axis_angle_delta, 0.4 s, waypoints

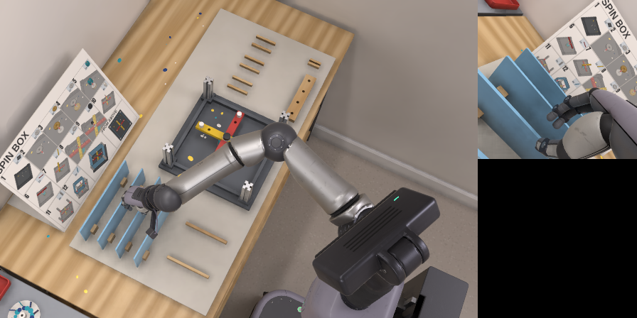R 615 -42 131, 0 0 -100, 100 -1 0, 23, tips 13 22 105, 20 57 105, 6 57 105, -9 34 56. Base. Camera 229 346 1608, 13 -40 -91, -90 -43 6

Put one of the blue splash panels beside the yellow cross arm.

position: 0.0 -0.1 -4.6; rotation: 0.74 0.04 0.67 0.7; gripper: 2.3; index: 0.0 0.0 0.0; middle: 0.0 0.0 0.0; ring: 0.0 0.0 0.0
